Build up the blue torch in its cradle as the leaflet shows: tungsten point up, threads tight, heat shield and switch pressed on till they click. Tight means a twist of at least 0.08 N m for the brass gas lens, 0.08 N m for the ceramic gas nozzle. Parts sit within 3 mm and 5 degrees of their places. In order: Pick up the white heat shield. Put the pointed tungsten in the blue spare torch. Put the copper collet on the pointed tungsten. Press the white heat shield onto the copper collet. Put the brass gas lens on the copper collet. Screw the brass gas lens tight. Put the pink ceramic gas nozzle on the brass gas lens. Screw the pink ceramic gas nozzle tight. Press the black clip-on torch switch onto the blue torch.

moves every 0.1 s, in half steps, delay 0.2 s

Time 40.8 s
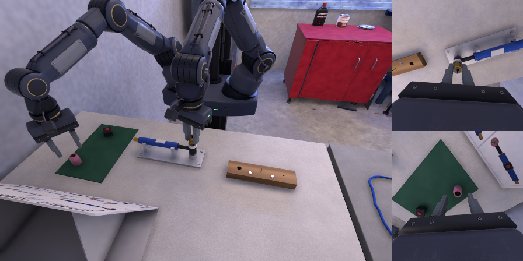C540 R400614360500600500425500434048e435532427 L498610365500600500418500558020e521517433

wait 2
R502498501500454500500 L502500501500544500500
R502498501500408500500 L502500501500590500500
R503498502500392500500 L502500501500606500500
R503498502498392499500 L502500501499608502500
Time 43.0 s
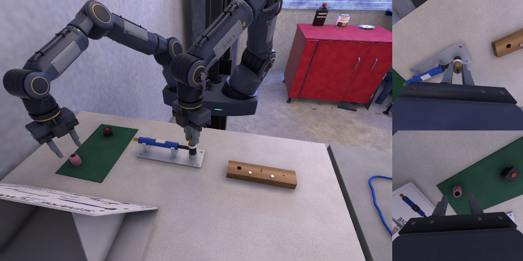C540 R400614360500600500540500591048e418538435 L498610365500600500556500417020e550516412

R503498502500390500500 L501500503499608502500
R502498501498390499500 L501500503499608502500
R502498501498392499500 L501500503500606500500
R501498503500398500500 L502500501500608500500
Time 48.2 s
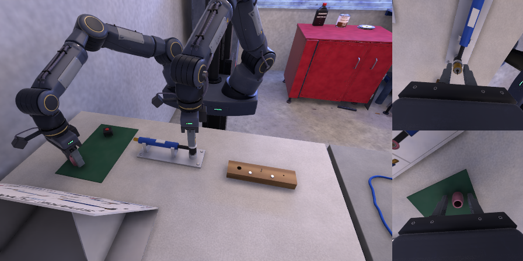C540 R400627360500600500416500554048e412547435 L498610365500600500482500598028e527515429

L503500502500402500500
L503500502500438500500
hold
hold
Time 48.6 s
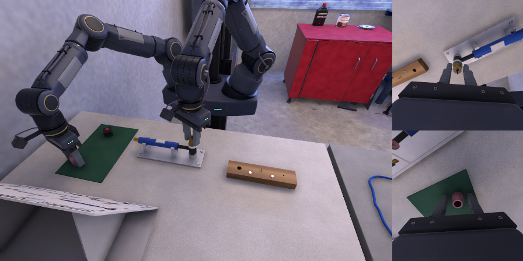C540 R400627360500600500416500554048e412547435 L498610365500600501418500557028e521518432

L502498501499500502472
hold
hold
hold
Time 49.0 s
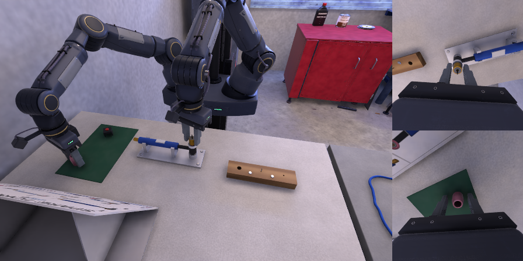C540 R400627360500600500416500554048e412547435 L498610365499600500417499555028e521517432

hold
hold
L503498502500508500500
L503498502500546500500
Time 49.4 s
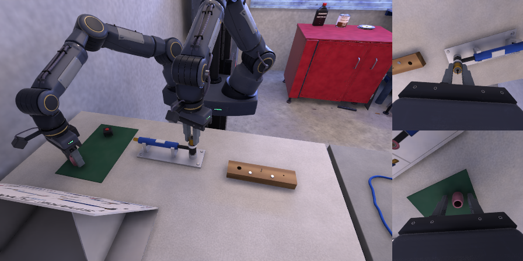C540 R400627360500600500416500554048e412547435 L498610365499600500417499555020e521517432

L502498501500586500500
L502498501498604499500
L502498501500608500500
L503500502500608500500
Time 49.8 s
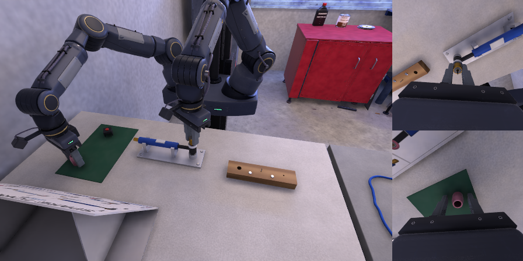C540 R400627360500600500416500554048e412547435 L498610365500600500458500591020e526516429

L503500502499606502500
L502500501499606502500
L502500501500606500500
L502500501500606500500
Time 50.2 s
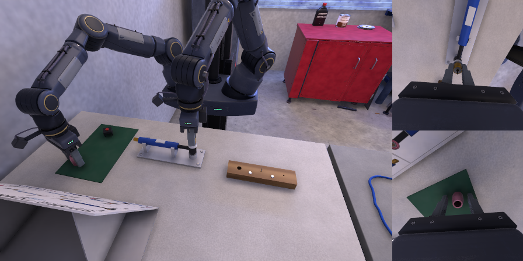C540 R400627360500600500416500554048e412547435 L498610365500600500529500596020e534514425

L502498501499608502500
L502498501499608502500
L502500501500608500500
L502500501502608501500
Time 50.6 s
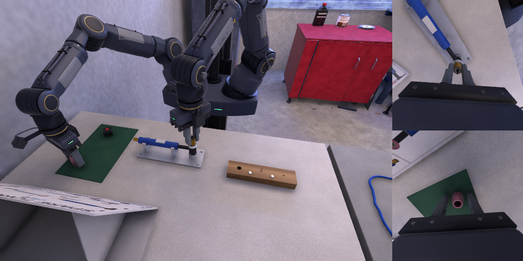C540 R400627360500600500416500554048e412547435 L498610365500600500594500535020e540514420

L502500501501606503500
L502500501499608502500
L502500501499606502500
L502500501500606500500
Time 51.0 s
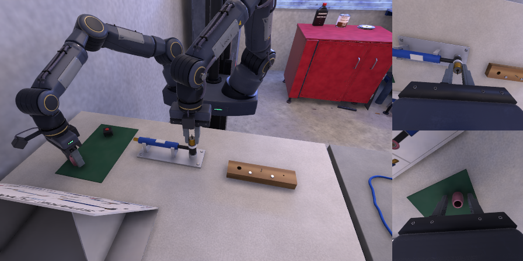C540 R400627360500600500416500554048e412547435 L498610365500600500593500464020e546515415

L502500501500608500500
L501500503501608503500
L501500503500608500500
L501500503500608500500e516510484
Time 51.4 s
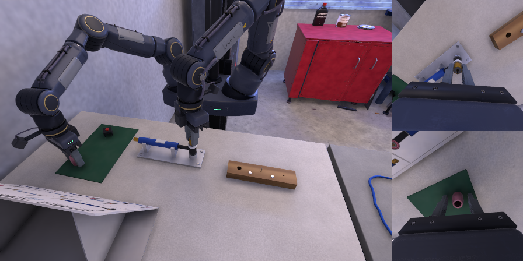C540 R400627360500600500416500554048e412547435 L498610365500600500539500408020e552517411

L501500503502608501500
L502500501500606500500
L502500501499608502500
L502500501499608502500
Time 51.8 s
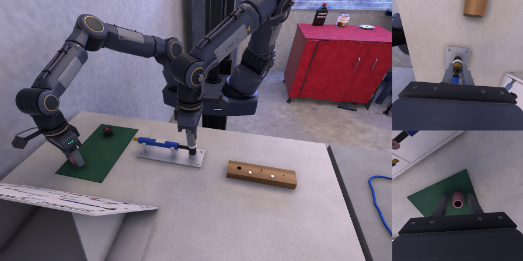C540 R400627360500600500416500554048e412547435 L498610365500600500459500409020e556519407

L502500501500606500500
L502500501500606500500
L502500501500608500500
L503500502500606500500
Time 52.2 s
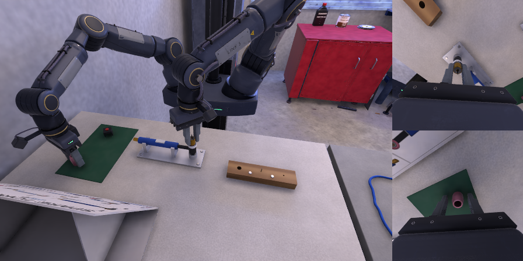C540 R400627360500600500416500554048e412547435 L498610365500600500405500469020e560522403

L503500502499606502500
L502500504500608500500
L502500501500598500500
L502498501500560500500
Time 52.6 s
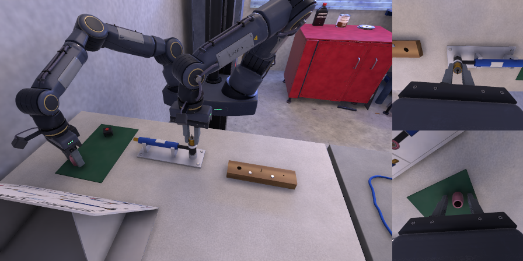C540 R400627360500600500416500554048e412547435 L498610365500600500413500549020e564526399

L502498501500520500500
hold
hold
L501498503500500500510
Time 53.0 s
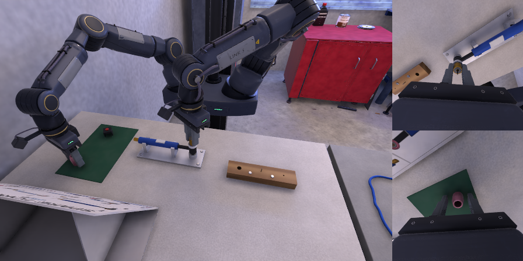C540 R400627360500600500416500554048e412547435 L498610365500600500436500577020e565528398

L501498503500500500508
hold
hold
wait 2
L502500501500476500500
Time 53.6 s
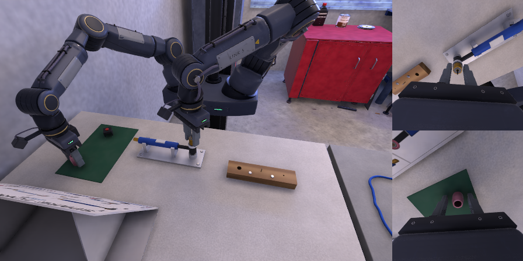C540 R400627360500600500416500554048e412547435 L498610365500600501437500577028e565528398

L502500501500432500500
L503498502500402500500
L503498502500392500500
L502498501498392499500
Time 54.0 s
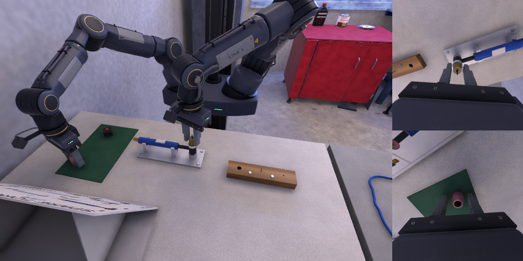C540 R400627360500600500416500554048e412547435 L498610365500600501410500543028e563525400

L502498501498394499500
L502498501500394500500
L503498502500392500500
L501498503500394500500
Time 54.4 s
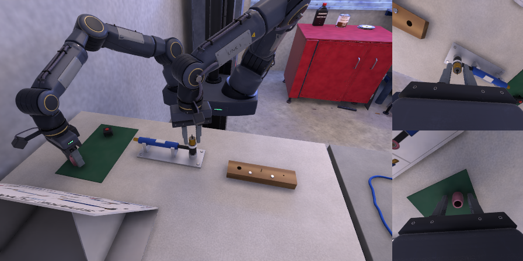C540 R400627360500600500416500554048e412547435 L498610365500600500412500453028e559521404

L501500503500392500500
L502500501500392500500
L502498501500392500500
L503498502500392500500
